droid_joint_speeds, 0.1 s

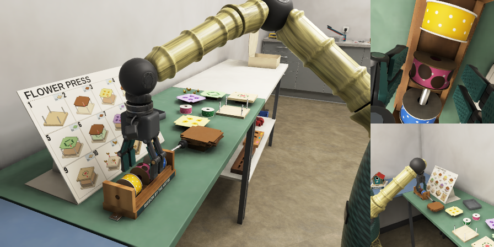R joints 130 10 60 96 130 70 -25, 680 129 72, -1 0 -100, 100 5 -1, 71. Torso joints 437. Camera 293 669 447, 41 -84 -36, -89 -45 2

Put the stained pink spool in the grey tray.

[-0.05, -0.02, -0.03, 0.02, -0.05, -0.07, 0.03, 0.36, 0.001]
